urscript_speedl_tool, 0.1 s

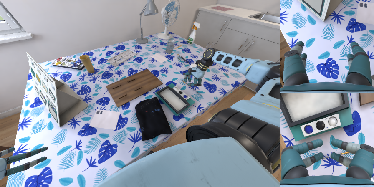R 342 491 465, -27 96 -10, -30 2 95, 16, tips 19 -16 109, 19 17 108, -19 16 108, -19 -17 108. L -456 444 35, -1 86 50, 100 0 2, 112, tips 19 66 131, 19 -66 131, -19 -66 131, -19 66 131. Base. Head -26 52. Camera 566, 0 79 61, 100 0 0

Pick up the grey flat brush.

speedl(in_tool([-0.026, 0.004, 0.005, 0.19, -0.16, -0.65]), a=5) # right
rq_move(214) # right
set_thumb([0.000, 0.000, 0.000]) # right
set_index([0.000, 0.000, 0.000]) # right
set_middle([0.000, 0.000, 0.000]) # right
set_ring([0.000, 0.000, 0.000]) # right
speedl(in_tool([0.000, 0.000, 0.000, 0.00, 0.00, 0.00]), a=5) # left
rq_move(0) # left
set_thumb([0.000, 0.000, 0.000]) # left
set_index([0.000, 0.000, 0.000]) # left
set_middle([0.000, 0.000, 0.000]) # left
set_ring([0.000, 0.000, 0.000]) # left
set_base([0.000, 0.000, 0.00])
set_head([0.00, 0.00])
